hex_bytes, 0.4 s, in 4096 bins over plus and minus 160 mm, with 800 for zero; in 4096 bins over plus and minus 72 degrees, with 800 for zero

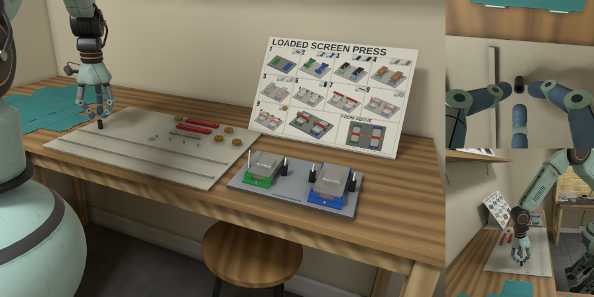R -357 365 1008, 0 100 0, 77 0 64, 22, tips 0 -19 146, 17 9 147, -17 9 146. Base. Camera 424, 1 42 91, 100 -3 0

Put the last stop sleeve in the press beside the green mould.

7F67FF880800800800D8A800800800800800800800800800800800800
